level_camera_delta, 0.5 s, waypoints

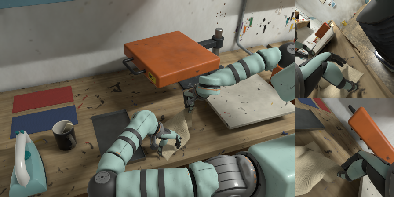R 161 732 874, 0 100 0, -40 0 92, 1, tips 13 28 105, 18 42 105, 3 42 106. L 75 809 725, 2 100 0, -89 2 -45, 62, tips 13 -2 105, 18 -77 105, 4 -77 105. Camera 832, -1 61 79, 100 1 0

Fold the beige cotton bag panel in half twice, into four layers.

R507502497500502500499t500503499i500498499m500499500 L490456510500472500499t500500500i500500500m499501500
